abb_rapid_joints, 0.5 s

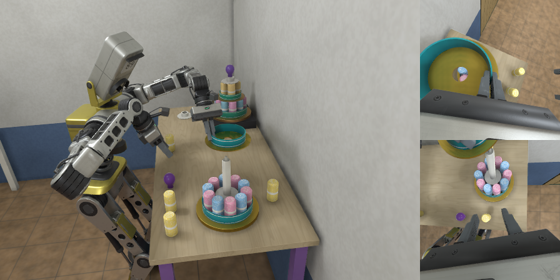R joints 111 74 -70 135 -74 90 38, 338 -216 1123, 42 23 -88, 47 -88 0, 51. L joints 109 9 -85 79 -78 65 8, 487 -123 1129, 25 -53 -81, -90 -43 0, 5. Torso joints 390. Base. Camera 651 -1176 1707, -14 86 -48, 99 14 -5
T_ROB_R: MoveAbsJ [111.2,73.5,-70.4,135.0,-73.8,90.2,37.6], vmax, fine, tool0;
T_ROB_R: g_MoveTo 50.9;
T_ROB_L: MoveAbsJ [108.7,9.1,-85.5,78.9,-77.7,65.1,8.2], vmax, fine, tool0;
T_ROB_L: g_MoveTo 4.5;
Set_torso [390.2];
Set_base [0.0,0.0,0.0];

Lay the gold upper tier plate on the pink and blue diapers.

T_ROB_R: MoveAbsJ [111.1,73.8,-70.4,135.1,-73.9,90.0,37.4], vmax, fine, tool0;
T_ROB_L: MoveAbsJ [105.9,1.9,-86.9,73.0,-77.4,62.1,3.2], vmax, fine, tool0;
T_ROB_L: g_MoveTo 0.0;
